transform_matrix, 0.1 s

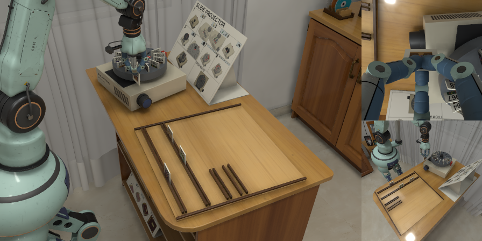R 376 195 190, 1 5 -100, 35 93 5, 0, tips 0 -7 146, 6 3 146, -9 6 146. Base. Camera 9 -994 918, 33 72 -61, 91 -42 0
matrix: -0.936 0.353 0.011 0.376 0.353 0.934 0.053 0.195 0.008 0.054 -0.999 0.190; gripper: 0.000; thumb: 0.000 -0.007 0.146; index: 0.006 0.003 0.146; middle: -0.009 0.006 0.146
base: 0.000 0.000 0.000

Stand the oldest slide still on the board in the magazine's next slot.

matrix: -0.953 0.303 0.013 0.384 0.303 0.950 0.072 0.246 0.010 0.073 -0.997 0.206; thumb: 0.000 0.003 0.141; index: -0.006 -0.004 0.137; middle: 0.004 -0.002 0.138
